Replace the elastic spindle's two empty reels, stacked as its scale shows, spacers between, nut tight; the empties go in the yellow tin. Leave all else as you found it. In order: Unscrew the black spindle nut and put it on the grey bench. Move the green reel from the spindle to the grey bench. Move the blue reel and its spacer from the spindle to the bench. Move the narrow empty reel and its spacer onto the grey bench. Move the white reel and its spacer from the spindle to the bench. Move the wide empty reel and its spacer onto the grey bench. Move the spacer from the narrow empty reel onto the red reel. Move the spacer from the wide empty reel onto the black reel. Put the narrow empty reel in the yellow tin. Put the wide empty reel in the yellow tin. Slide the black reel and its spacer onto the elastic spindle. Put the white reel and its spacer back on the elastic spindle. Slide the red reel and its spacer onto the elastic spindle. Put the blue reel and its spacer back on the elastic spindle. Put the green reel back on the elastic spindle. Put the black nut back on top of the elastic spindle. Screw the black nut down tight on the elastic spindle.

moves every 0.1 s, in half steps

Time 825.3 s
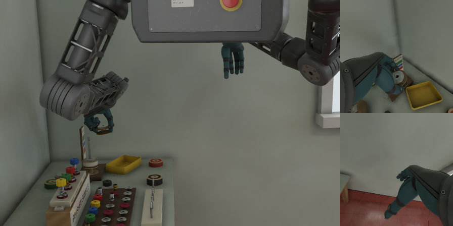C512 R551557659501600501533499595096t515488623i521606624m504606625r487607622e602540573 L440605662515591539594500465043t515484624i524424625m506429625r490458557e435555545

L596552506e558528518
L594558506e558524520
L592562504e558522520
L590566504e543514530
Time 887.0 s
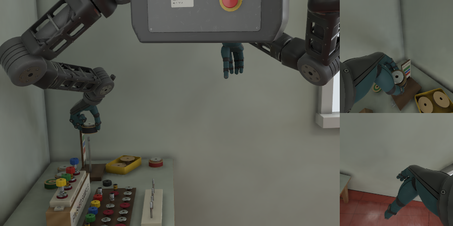C512 R551557659500600501533499595096t515488623i521606624m504606625r487607622e602540573 L425601661514592536594499465049t515486625i524422625m506422625r489457556e406532554

L479512507
hold
hold
hold
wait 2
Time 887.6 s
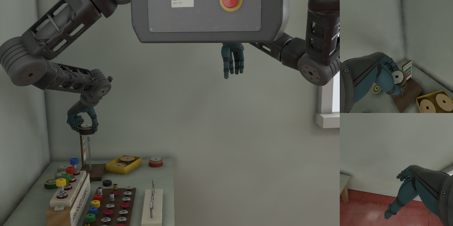C512 R551557659501600501533499595096t515488623i521606624m504606625r487607622e602540573 L423602661514592536594499465049t515486625i524422625m506422625r489457556e406532554

L504510499
L508518499500502500500
L506520499
L502516500
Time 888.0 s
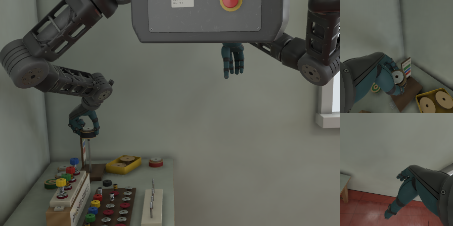C512 R551557659501600501533499595096t515488623i521606624m504606625r487607622e602540573 L424605661514592536594499465049t515486625i524422625m506422625r489457556e407534554

hold
hold
L500500500t502487499
hold
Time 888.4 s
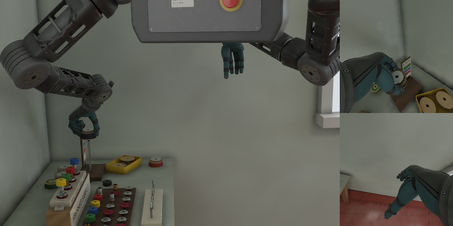C512 R551557659501600501533499595096t515488623i521606624m504606625r487607622e602540573 L424606661514592536594499465049t515486625i524422625m506422625r489457556e407534554

L500504500
L500522500
L502538500e511514506
L502534498e509512505
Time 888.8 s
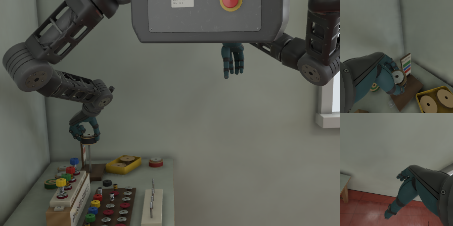C512 R551557659501600501533499595096t515488623i521606624m504606625r487607622e602540573 L424611661514592536594499465049t515486625i524422625m506422625r489457556e409536555

L500516500e506506503
Le502502500
hold
hold
L500526500
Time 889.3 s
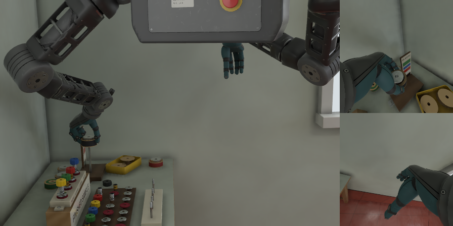C512 R551557659501600501533499595096t515488623i521606624m504606625r487607622e602540573 L424613661514592536594499465049t515486625i524422625m506422625r489457556e409537555

L500552500
L502570500
L502572500e531528512
L502574498e530528514
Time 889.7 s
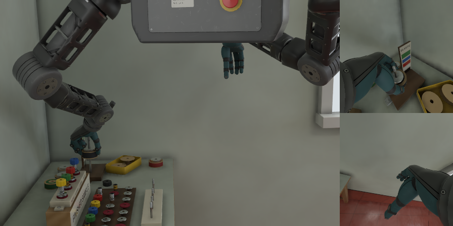C512 R551557659501600501533499595096t515488623i521606624m504606625r487607622e602540573 L424625661514592536594499465049t515486625i524422625m506422625r489457556e415542557

L502570500t500488498i500506500e532528514
L504560499e531524512
L504544501t500491499i500505500m500505499
L502526500t501497500i500502500m500502500
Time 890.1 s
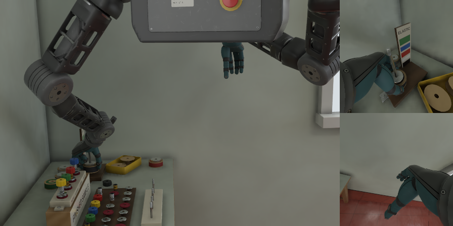C512 R551557659501600501533499595096t515488623i521606624m504606625r487607622e602540573 L424638661514592536594500465049t515485624i524421626m506421626r489457556e421547560

Lt501502501i499499500m500499500
Lt501504500i499497499m500497500
Lt500505500i499495500m500495500
Lt500506500i500493500m500494500r500502504
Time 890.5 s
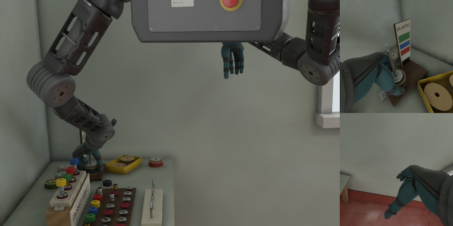C512 R551557659501600501533499595096t515488623i521606624m504606625r487607622e602540573 L424639661514592536594500465056t515489625i523418625m506417626r489457556e422548560

Lt500504500r500501505
Li500498500m500498500r501501505
Lr501501506
hold
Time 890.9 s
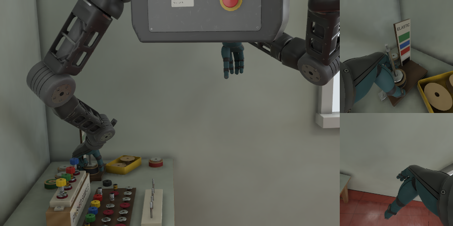C512 R551557659501600501533499595096t515488623i521606624m504606625r487607622e602540573 L424639661514592536594500465064t515493625i523413626m506414626r490459561e422548560

Lr500501504
hold
hold
L500472500t500501500i500499500m500499500
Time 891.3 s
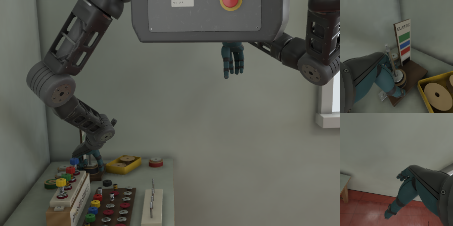C512 R551557659501600501533499595096t515488623i521606624m504606625r487607622e602540573 L424639661514592536594499465064t515493625i523414626m506413626r490460566e422548560

L498442500
L496416501e456464484
L498402502e451458486
L500392502e451454488
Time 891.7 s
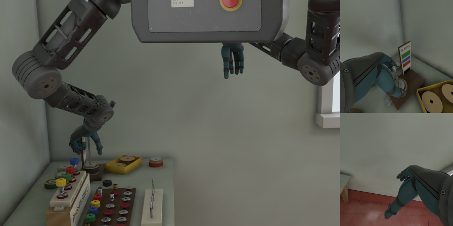C512 R551557659500600501533499595096t515488623i521606624m504606625r487607622e602540573 L424620661514592536594500465066t515493625i523413626m506413626r490460566e414541557

L496392501e455452490
L483398508500500500500e458452497
L465408518e462452501
L442432531502500500500e469458508
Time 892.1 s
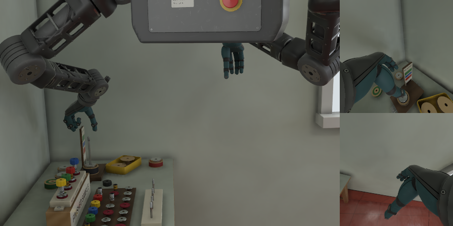C512 R551557659500600501533499595096t515488623i521606624m504606625r487607622e602540573 L421602663514592536594500465066t515493625i523413626m506413626r490460566e405531555

L420458542e476464515
L409490547502500498500e485478522
L409516547e494490528
L427552537504500501500e508510531
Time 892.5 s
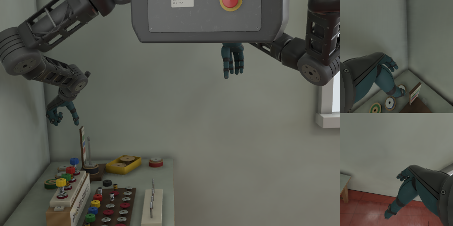C512 R551557659501600501533499595096t515488623i521606624m504606625r487607622e602540573 L401599673515591538594499465066t515493625i523413626m506413626r490460566e401526560

L448578528
L474600513
L494608503
L504612499500500500500
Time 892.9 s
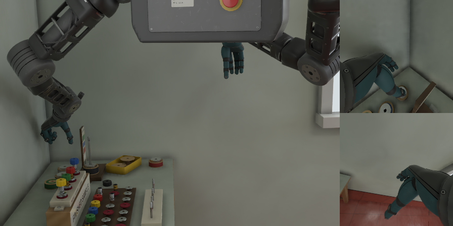C512 R551557659501600501533499595096t515488623i521606624m504606625r487607622e602540573 L395617676514591539594500465066t515493625i523413626m506413626r490460566e408535566

L506608499e555552529
L506586501
L504560501
L502532498
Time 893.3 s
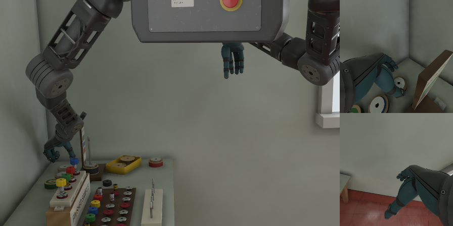C512 R551557659501600501533499595096t515488623i521606624m504606625r487607622e602540573 L396636676515591539594500465066t515493625i523413626m506413626r490460566e418543571

L500512498
hold
hold
L500516500
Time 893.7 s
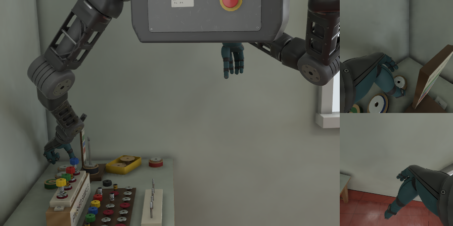C512 R551557659501600501533499595096t515488623i521606624m504606625r487607622e602540573 L396636676514591539594500465066t515493625i523413626m506413626r490460566e419544572

L500532500
L502536502
L502528502
L498514500
